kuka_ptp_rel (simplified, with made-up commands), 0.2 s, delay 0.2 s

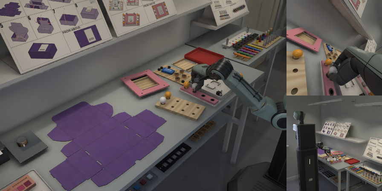R joints 60 11 120 -44 -95 41, 203 -512 866, -13 -25 -96, -48 -83 28, 10, tips 20 37 148, 20 79 150, 8 54 75, -13 51 67. Torso joints 534. Base. Camera 1216 152 1623, -57 -59 -57, -71 71 -2

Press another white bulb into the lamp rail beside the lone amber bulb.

PTP_REL {A1 -0.40, A2 -0.86, A3 -0.65, A4 -0.51, A5 1.61, A6 1.59}
GRIP(0.0)
